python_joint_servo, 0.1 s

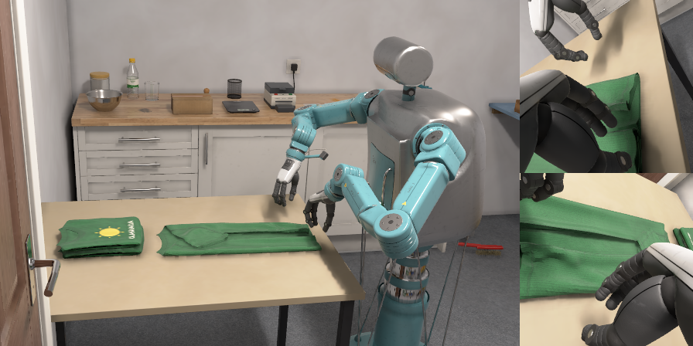R joints 67 52 -75 133 48 -71 41, 401 -127 79, -6 -6 -100, 77 63 -9, 30, tips 15 24 124, 21 69 126, 4 69 125. L joints 58 42 -74 138 43 -70 30, 339 51 70, 0 0 -100, -51 86 0, 31, tips 15 -24 124, 21 -69 125, 4 -70 125. Torso joints 273. Base. Camera 860 1657 856, -19 -92 -35, -98 18 5
right.servo_j([1.164, 0.900, -1.301, 2.318, 0.840, -1.233, 0.709])
right.gripper.move(0.030)
right.move_thumb(0.015, 0.024, 0.124)
right.move_index(0.021, 0.069, 0.126)
right.move_middle(0.004, 0.069, 0.125)
left.servo_j([1.017, 0.738, -1.293, 2.401, 0.749, -1.215, 0.519])
left.gripper.move(0.031)
left.move_thumb(0.015, -0.024, 0.124)
left.move_index(0.021, -0.069, 0.125)
left.move_middle(0.004, -0.070, 0.125)
torso.move(0.273)
base.move(0.000, 0.000, 0.000)

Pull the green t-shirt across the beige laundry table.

right.servo_j([1.116, 0.835, -1.319, 2.362, 0.700, -1.303, 0.851])
right.move_thumb(0.015, 0.025, 0.124)
right.move_index(0.021, 0.070, 0.125)
right.move_middle(0.004, 0.070, 0.125)
left.servo_j([0.966, 0.732, -1.281, 2.421, 0.623, -1.291, 0.668])
left.gripper.move(0.030)
left.move_thumb(0.016, -0.023, 0.124)
